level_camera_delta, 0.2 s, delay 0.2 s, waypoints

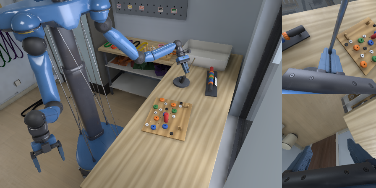R -458 762 473, 11 93 -36, 78 15 61, 94. L 307 811 1251, 28 73 -63, -89 -5 -45, 7. Base. Camera 1003, -4 63 78, 100 6 0

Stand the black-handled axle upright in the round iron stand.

R500500500 L493474585475487481493 B500500500
